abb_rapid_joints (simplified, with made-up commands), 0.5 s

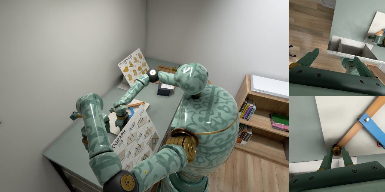R joints 109 -5 -120 74 -92 75 44, 499 49 58, 0 0 -100, 11 -99 0, 30. L joints 152 64 -117 108 163 -129 89, 417 343 345, 0 0 -100, 0 -100 0, 110. Torso joints 277. Base. Camera 63 645 937, 33 -71 -63, -90 -43 1
T_ROB_R: MoveAbsJ [108.6,-4.8,-120.3,73.5,-92.1,74.9,44.2], v10, fine, tool0;
T_ROB_R: g_MoveTo 30.4;
T_ROB_L: MoveAbsJ [152.0,63.6,-116.8,108.0,163.3,-129.2,88.7], v10, fine, tool0;
T_ROB_L: g_MoveTo 110.0;
Set_torso [276.9];
Set_base [0.0,0.0,0.0];

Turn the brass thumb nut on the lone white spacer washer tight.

T_ROB_R: MoveAbsJ [108.8,-4.9,-120.5,73.7,-91.9,74.6,-16.5], v10, fine, tool0;
Set_base [0.0,-0.1,0.0];
